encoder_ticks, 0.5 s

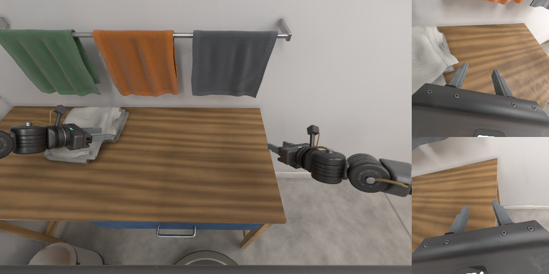R joints 51 62 -88 123 -2 -46 87, 525 -267 953, 75 26 -61, 24 -96 -12, 54. L joints 47 72 -68 101 -24 2 78, 563 384 976, 59 -51 -62, -56 -81 13, 55. Torso joints 831. Base. Head 0 52. Camera 125 1 1520, 61 0 -79, 0 -100 0
2623,2752,1044,3449,2029,1525,3043,54,2587,2863,1274,3202,1770,2073,2931,55,831,0,0,2048,2048,2641

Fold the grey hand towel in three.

2574,2760,1071,3327,2202,1808,2909,51,2504,2784,1277,3254,1998,1999,2962,51,830,0,0,2048,2049,2640
